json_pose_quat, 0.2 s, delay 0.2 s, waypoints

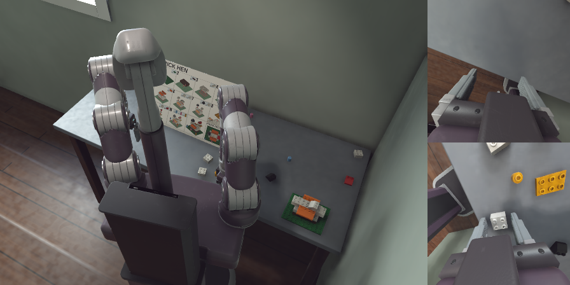R 285 -109 21, 0 0 -100, 95 -31 0, 53. L 392 360 99, 0 0 -100, 0 -100 0, 94. Base. Camera -538 -251 1252, 64 15 -75, 24 -97 0
{"right": {"position": [0.285, -0.109, 0.021], "rotation": [0.000, -0.808, -0.589, 0.001], "gripper": 0.053}, "left": {"position": [0.392, 0.360, 0.099], "rotation": [0.001, 1.000, 0.000, -0.001], "gripper": 0.094}, "base": [0.000, 0.000, 0.000]}

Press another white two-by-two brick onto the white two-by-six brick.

{"right": {"position": [0.285, -0.109, 0.019], "rotation": [0.000, -0.808, -0.589, 0.000], "gripper": 0.013}, "left": {"position": [0.393, 0.359, 0.100], "rotation": [0.000, 1.000, 0.000, -0.001]}, "base": [0.000, 0.000, -0.001]}
